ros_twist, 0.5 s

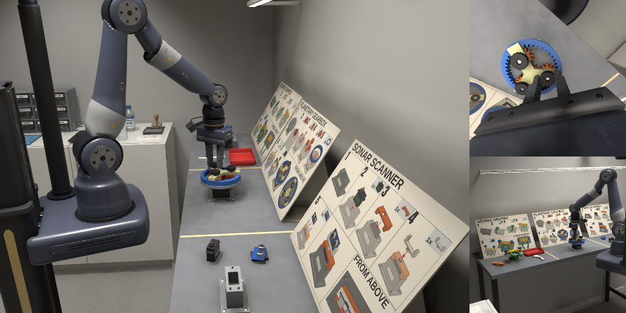R 409 65 103, -1 0 -100, -56 83 0, 29. Base. Camera 71 -1026 529, 33 88 -33, 94 -35 -1

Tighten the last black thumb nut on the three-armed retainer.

twist: {linear: {x: 0.000, y: 0.000, z: 0.001}, angular: {x: 0.01, y: 0.00, z: -0.13}}
gripper: {position: 0.023}
cmd_vel: {linear: {x: 0.000, y: 0.000}, angular: {z: 0.000}}
